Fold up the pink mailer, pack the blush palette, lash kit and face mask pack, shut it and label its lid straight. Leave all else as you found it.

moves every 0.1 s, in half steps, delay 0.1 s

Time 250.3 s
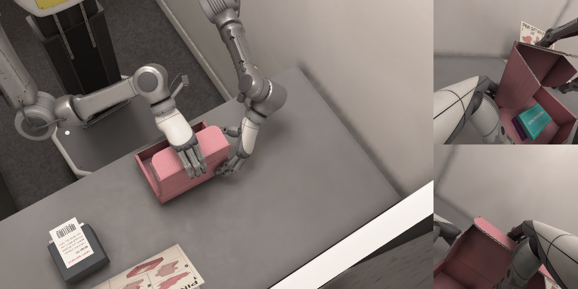C567 R497787361518594470548466419091t510497634i525604636m506605636r488605631e395781387 L515814377423563495479482596104t509511632i525388635m506388636r488387632e514778485

hold
hold
hold
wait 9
R487496521504500502500
R475492539507500503500 L497508503494498500500
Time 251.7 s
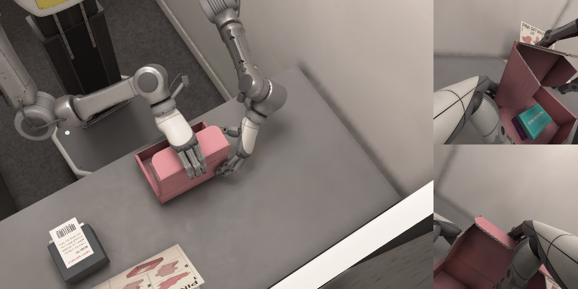C567 R497787361517594470548466419091t510497634i525604636m506605636r488605631e394781387 L515814377423563495479482596104t509511632i525388635m506388636r488387632e514778485

R469490548510500506500
R469490548514500508500
R471492544515500511500e507504520
R470496540517500511500e508504516
R474502537517500511500e507506520
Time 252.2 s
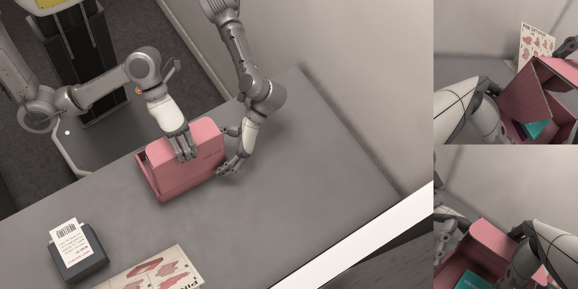C567 R490785373512597480550477416092t510497634i525605635m506605636r488605631e394783393 L515814377422563494478482596104t509511632i525388635m506388636r488387632e514778485

R476504536516500509500t500501500i500499500m501500500r500498500e506506522
R479508530514500508500t499500500r500496500
R483514525512500507500t500508501i500493501m500497500r500495500 L498506506
R485518520508500506500t500521501i499486502m500493500 L503498508
R487520516505500504500t500522501i499486502m500493500 L509490510
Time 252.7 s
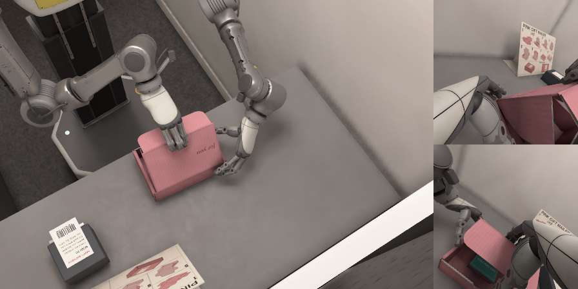C567 R483788382504600494551493414091t510499634i525606635m507606635r488602631e394785399 L515814377422563494478482596104t509511632i525388635m506388636r488387632e514779485

R489522511503500503500t499509500i499492501m500497500 L520486515
R492522508t499500499i500495500m500496500r500497500 L525488517t500500501
R494518504t498495499i500498499r500493500 L517494511t500503500
R495512502t499497499i500498499m500496500r500493500 L507498505
R496510500499500497500t499501499i500496499m500495500r500492500 Lt500502499
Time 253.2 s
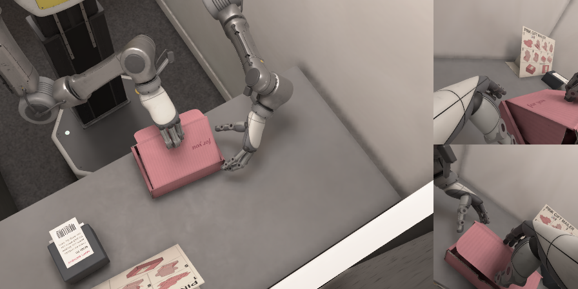C567 R482793385502600497551496414065t513514635i524594636m507598635r488597631e392787402 L520812380423563493478484596104t509508634i525388635m506388636r488387632e516778488

R496510500497500497500t500503499i500495500r500494500
R496510500494500498500t500504500i500494500m500495500r500495500 Lt500501500
R497508501493500497500t500504500i500494500m500495500r500495500
R498510499490500494500t500504500i500494500m500495500r500496500
R498510499485500489500t500505500i500494500m500496500r500496500
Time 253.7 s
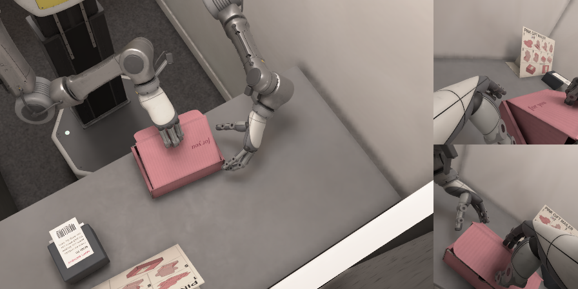C567 R481795385504600493551491414057t513517634i524589635m506591635r489587631e389788402 L520812380423563493478484596104t509510633i525388635m506388636r488387632e516778488

R498510499479500487500t500505499i500495500m500496499r500496500e475502487 L496498500
R499510497476502486500t500506499i500496500r500496500e473500487
R499512497472500484500t500506499i500496500m500497500r500496500e470500489
R500514500469500481500t500506499i500496499m500497500r500497500e467502491
R499514502467500480500t500505499i500496499m500497500r500497500e470502489
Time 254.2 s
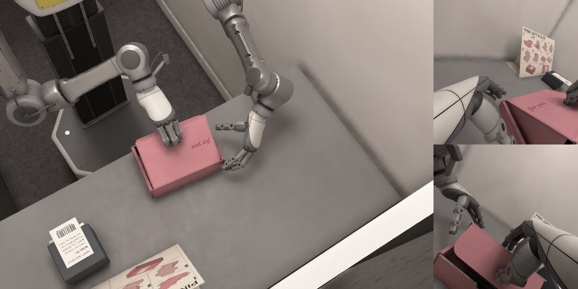C567 R482798384516595473548469418047t514521634i525583635m506585635r489581631e382788400 L520812380423563493478484596104t509510633i525388635m506388636r488387632e516778488

R499514502467500480500t499504500i500496500m500497500r500497500e476500490
R499514502467500480500t499503500e481498488
R499514502469498481500t499503500i500496500m500498500r500498500
R499514502472498484500t499504500i500496500m500498500r500498500
R498516504476498486500t499503500m500498500r500498500
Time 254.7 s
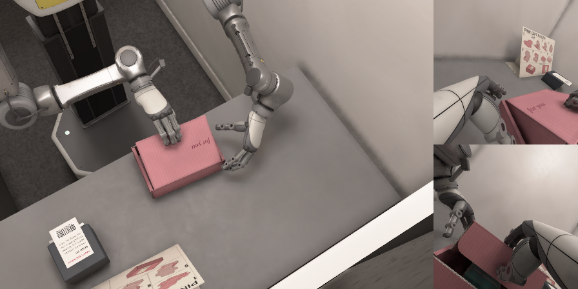C567 R483801384531578446540438432038t514525633i525579635m506581635r489577631e375788398 L520812380423563493478484596104t509510633i525388635m506388636r488387632e516778488

R496518505479500487500t499503500i500496500m500498500r500497500
R495520507486500492500t498503499i500495499m500497500r500497500
R496518505492500494500t498504499r500498500
R494514504495500496500t498503500
R497508503t498501500i500498500
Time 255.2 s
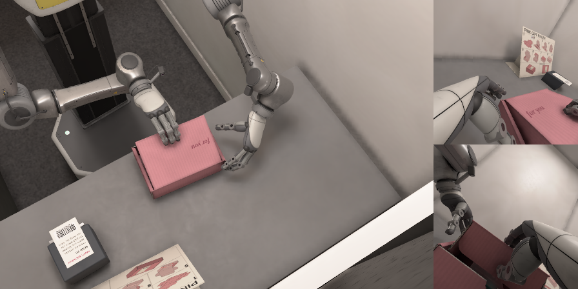C567 R483805385538565435533424444034t515526633i525577635m506577635r489575632e374788398 L520812380423563493478484596104t509510633i525388635m506388636r488387632e516778488

Rt498500500i500499500
Rt498500500m500501500
Rt499500500
Rt499500500
R497500501t499500500i500499500
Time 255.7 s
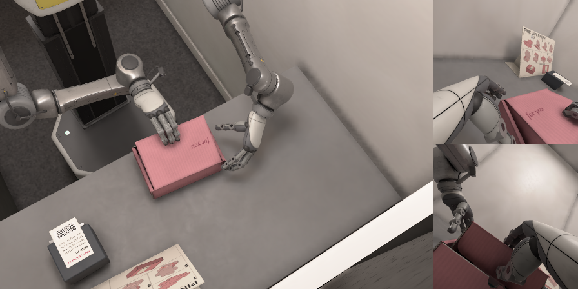C567 R482806385539565434533424444036t514525634i525577635m506578635r489575632e374789398 L520812380423563493478484596104t509510633i525388635m506388636r488387632e516778488

R492502508502504501500i500499500
R489502515507508503500i500501500r500501500
R487500521514510508500t500499500m500501500
R486496522521510511500t500501500m500499500
R488494519527508513500t500501500m500500499e507506529
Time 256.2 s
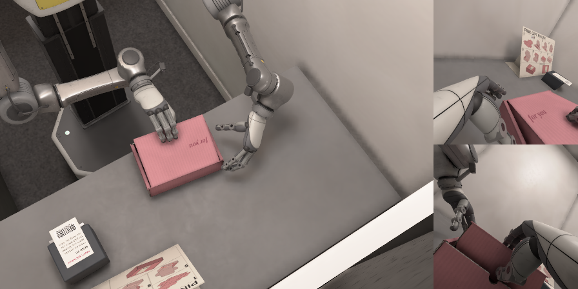C567 R480807388532571437532430437041t514523634i525580636m506579635r489577632e374790403 L520812380423563493478484596104t509510633i525388635m506388636r488387632e516778488

R490494513531506515500t500499500i500500499m500501500r500501500e507504525
R490496509532504516500t499495500i500504500m500506500r500506500e508504523
R490500509532502516500t499491499i500509500m500510500r500509499
R492510510529500514500i499510500m500511500r500512499
R492520510526500511500t499495500i499507500m500508500r500507500
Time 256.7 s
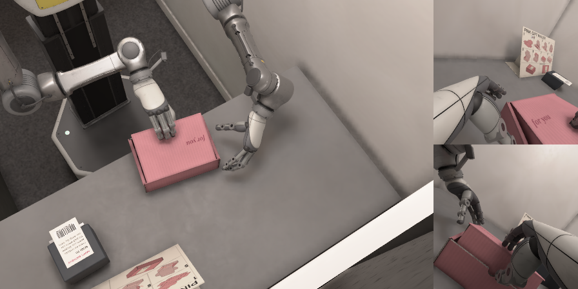C567 R478807393518590460538456418055t513516634i525587635m507588635r489584631e376791410 L520812380423563493478484596104t509510633i525388635m506388636r488387632e516778488

R493524506522500509500t500499500i499504500r500503500
R494526504518500510500i500501500
R497522503
R497520501i500497500m500498500
Ri500496500
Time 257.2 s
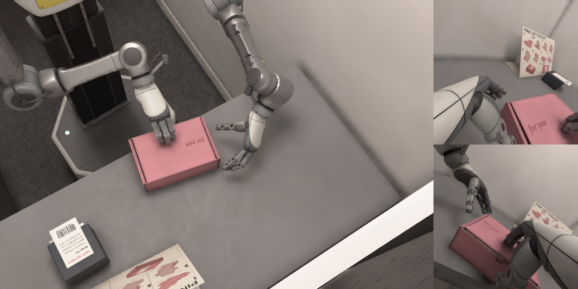C567 R477814395511596474541472413063t513514634i525592635m507594635r489589631e376792414 L520812380423563493478484596104t509510633i525388635m506388636r488387632e516778488

Rm500496501
R497500501
Ri500498500m500496500
Rm500495500
hold
R496500500m500495500
R492498499490504494500m500494500e495500491
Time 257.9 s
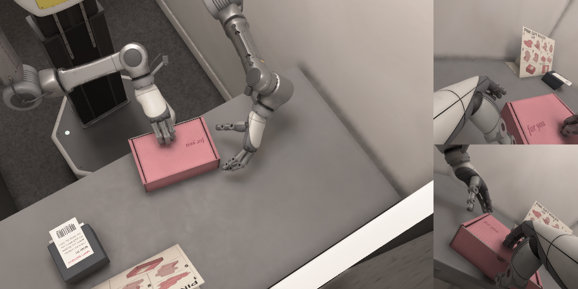C567 R477815395512596474541472413060t513514634i524588635m507591636r489589631e376792414 L520812380423563493478484596104t509510633i525388635m506388636r488387632e516778488

R488498497475508487500
R487502495469508487500
R490506494470508488500m500501499
R496506488482504492500m500502499
R503502482m500502500
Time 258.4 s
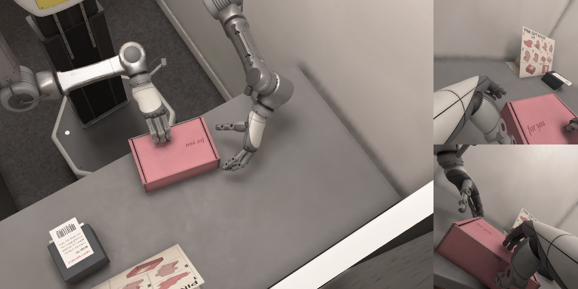C567 R475815392518586453531449420057t513514634i524588635m507586635r489589631e373792413 L520812380423563493478484596104t509510633i525388635m506388636r488387632e516778488

R507498477
R510498476
R509498478
R508498480
R505498483e509496484
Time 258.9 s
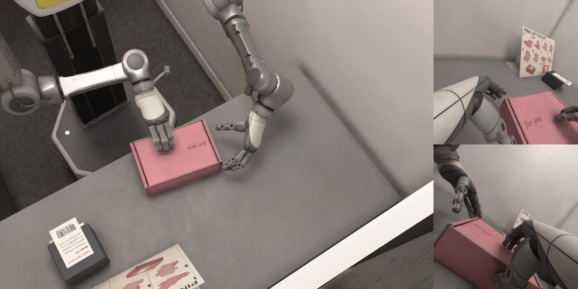C567 R478815386518586452532449420059t512513634i524588635m507588635r489589631e375792410 L520812380423563493478484596104t509510633i525388635m506388636r488387632e516778488

R503498488t500501501e506496485
R497494501
R493490512
R494490510t500501500
hold
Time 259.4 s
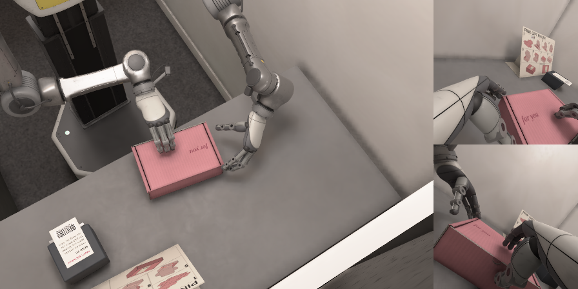C567 R478814386519586452532449420058t512513635i524588635m507588635r489589631e376791409 L520812380423563493478484596104t509510633i525388635m506388636r488387632e516778488

hold
hold
hold
R496498500
hold
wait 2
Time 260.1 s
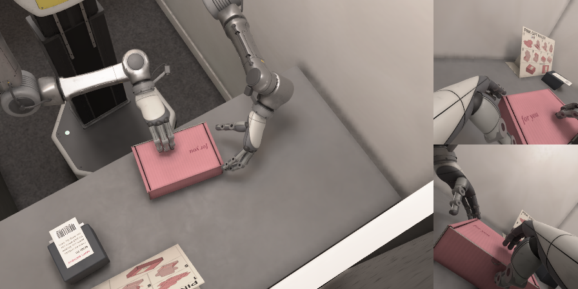C567 R478814386519586452532449420058t513514634i524588635m507588635r489589631e375791409 L520812380423563493478484596104t509510633i525388635m506388636r488387632e516778488

Re498502510
Re493506532
R497498503e491508546
Re495506533
hold
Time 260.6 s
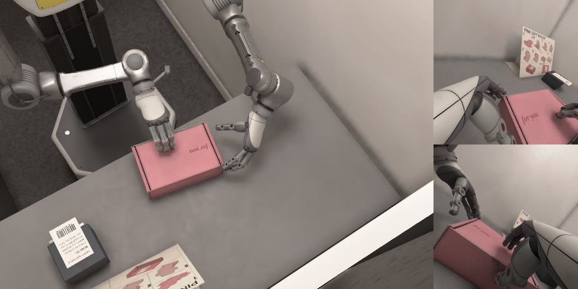C567 R478814386518586452532449420058t513514634i524588635m507588635r489589631e374792415 L520812380423563493478484596104t509510633i525388635m506388636r488387632e516778488

hold
hold
R483456495t501503500i500497500m500496500r500497500 L502470501500504494500t501494501i500506501m500503500r500503500
R464416487t501507500i500493500m500493500r500493500 L508446501500508485500t501491501i500510501m500507500r500507500
R443416476t502510500i500490500m500490500r500490500 L504452502498512478500t502489501i500512501m500510500r500510500
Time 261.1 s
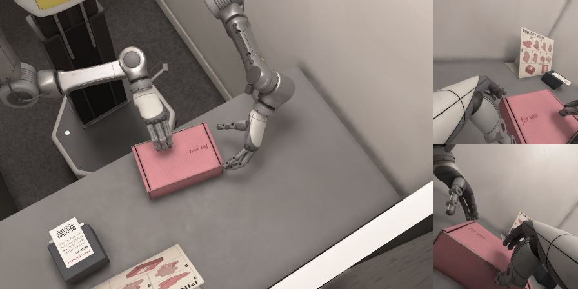C567 R476807385519586452532449420055t513515634i524586635m507586635r489587631e373793417 L521808380425566494479485597100t509507634i525392635m506389636r488389632e517777488

R426436465t501506500i500493500m500497500r500493500e446496473 L497470501498518473500t502490500i500511500m500511500r500510500
R416454452t501509498i500495499m500497499r500494500e431492463 L496478498498520469500t502490500i500510500m500511500r500510500e517486485
R412468441t500499500i500499500m500499500r500499500e421486460 L497478497498518469500t502491500i500510500m500511500r500510500
R411476437t500502500i500497500m500495500r500497500e416482463 L494478498498518469500t502490500i500510500m500511500r500511500
R411480437t500499500i500500501m500499500e413476464 L496478500498520469500t502490500i500510500m500511500r500511500
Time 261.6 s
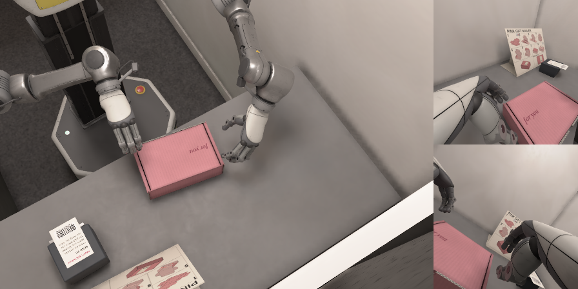C567 R455793373519586452532449420037t514524634i524577635m507579635r489578631e357791410 L522802380445583503492491599067t512491634i525409636m506407636r488405632e523773487

R413484438t501515497i500493499m500497499e411470463 L494478500500520470500t502491500i500511500m500511500r500511500
R414484436t500501500i500499500m500499500e410462462 L492480499500518470500t502491500i500511500m500511500r500511500
R414486436t500504500i500497500e408456466 L487484499498518469500t501491500i500511500m500511500r500511500
R421486441t500512497i499492498m500495499e415454469 L484488498497520471500t502491500i500506500m500510500r500511499
R450490464t499497500i500501500m500499500e449470481 L480494496497520471500t502490500i500506500m500506500r500506500
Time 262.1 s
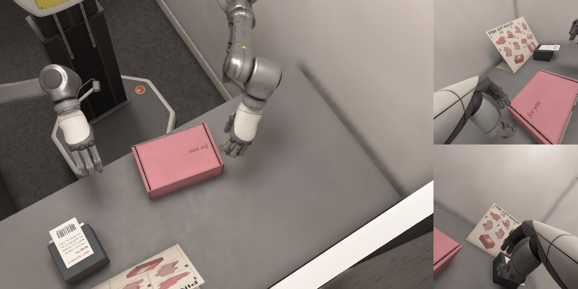C567 R432789355519586453532449420028t515530633i524573635m507576635r489576631e331782400 L521798380473596509507492599035t514476634i525426636m506424636r489423632e527769485

Rt499494501e485490494 L477500497498518469500t501497500m500505500r500505500
Rm500502501 L479502498500518470500t501497500
L482504497498518473500t500498499i500503499m500502499
R499500502 L487502499498510484500t501491498i500505498m500503499
Lt500499500i500499500m501500500
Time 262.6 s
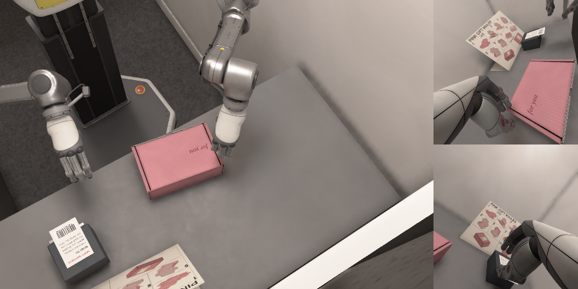C567 R428789352519586452532449420031t515527634i524574635m507575635r489576631e325777398 L517798378501599510522490597021t515469634i525432635m506431635r489430632e528768482

L497498501501500498500t500501501
L499500502i500497501m500499500
hold
hold
hold
hold
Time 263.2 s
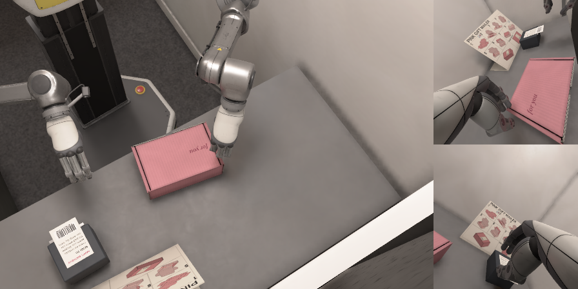C567 R428789352519586452531449420031t515527634i524575635m507575635r489576631e324777398 L517798378503599510522489597022t515468634i525431636m506431635r489430632e528768481

R500498504
hold
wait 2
R499502502
R503510503503494503500
R510524506507486509500e500502504
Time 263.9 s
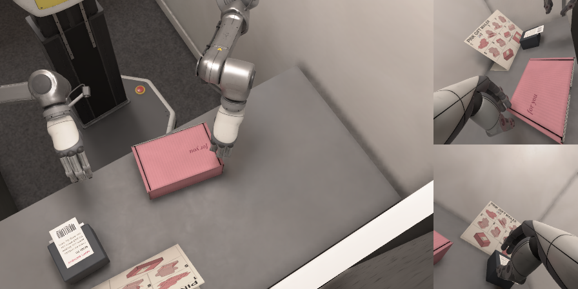C567 R428789352519586452532449420031t515527634i524575635m507575635r489576631e325778398 L517798378503599510522489597022t515468634i525431636m506431635r489430632e528768481

R517538511512476514500e498506514
R524552521515466515500e495504517
R529560529517456516500e493504521
R530566537519446512500e491504527
R532562542518442503500e488502530
